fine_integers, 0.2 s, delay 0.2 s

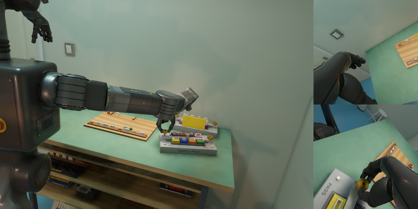R 449 -494 94, 0 1 -100, -15 99 1, 20, tips 15 30 124, 24 66 125, 6 64 125, -10 43 56, -22 42 51. L 386 123 500, 0 0 -100, -100 0 0, 96, tips 15 12 123, 21 -106 124, 4 -106 125, -13 -107 122, -28 -104 102. Base. Camera -558 -544 598, 93 10 -34, 14 -99 9
44941,-49424,9402,2361,-31308,-83,2025,1496,2990,12392,2435,6627,12500,591,6404,12468,-998,4314,5571,-2178,4169,5113,38629,12334,49993,22194,-22208,-54,9600,1507,1200,12308,2108,-10566,12423,400,-10620,12530,-1253,-10688,12155,-2814,-10438,10222,0,0,0

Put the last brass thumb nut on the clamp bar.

45030,-49401,8994,2357,-31312,-82,535,1697,4666,11855,2269,5657,12216,571,5769,12245,-993,4269,5590,-2125,4120,5156,38617,12354,49991,22196,-22211,-49,9600,1507,1200,12308,2108,-10566,12423,400,-10620,12530,-1253,-10688,12155,-2814,-10438,10222,8,6,-1
